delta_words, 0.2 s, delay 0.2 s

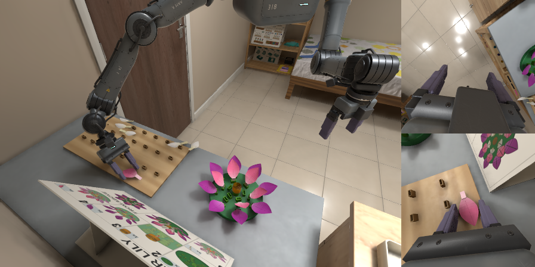R -275 591 447, 48 79 -38, -62 0 -78, 49. L 436 430 477, 0 100 0, -97 0 -26, 94. Base. Camera 1421, -1 67 74, 100 2 0

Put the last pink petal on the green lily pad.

R right 0 tipaway 0 close 9 L right 0 B500500500
